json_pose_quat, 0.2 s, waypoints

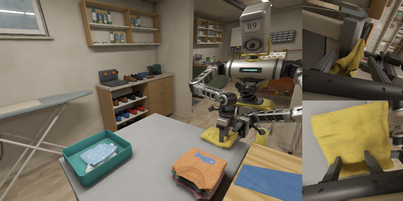R 495 -9 24, 0 0 -100, -100 3 0, 56. L 437 26 10, 96 -17 -20, 21 0 98, 78. Base. Camera 1188 172 460, -67 -67 -31, -69 72 -7
{"right": {"position": [0.495, -0.009, 0.024], "rotation": [0.000, 0.696, -0.718, -0.001], "gripper": 0.056}, "left": {"position": [0.437, 0.026, 0.010], "rotation": [0.491, 0.586, 0.508, 0.396], "gripper": 0.078}, "base": [0.000, 0.000, 0.000]}

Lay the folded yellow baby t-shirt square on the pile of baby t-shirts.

{"right": {"position": [0.495, -0.010, 0.022], "rotation": [0.000, 0.696, -0.718, 0.000]}, "left": {"position": [0.434, 0.026, 0.015], "gripper": 0.070}}
